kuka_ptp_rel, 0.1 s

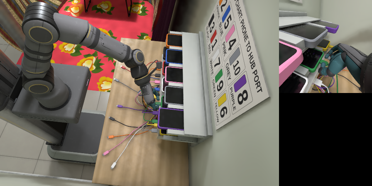R joints -20 19 -6 113 113 -49 -15, 537 -15 162, 59 -3 -81, -2 -100 2, 9, tips 14 23 90, 15 53 91, 5 37 54. Torso joints 528. Base. Camera 459 -325 832, -1 46 -89, 99 10 4

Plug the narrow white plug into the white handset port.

PTP_REL {A1 -0.12, A2 -3.49, A3 0.09, A4 3.28, A5 -0.23, A6 -0.49, A7 -0.94}
GRIP(10.7)
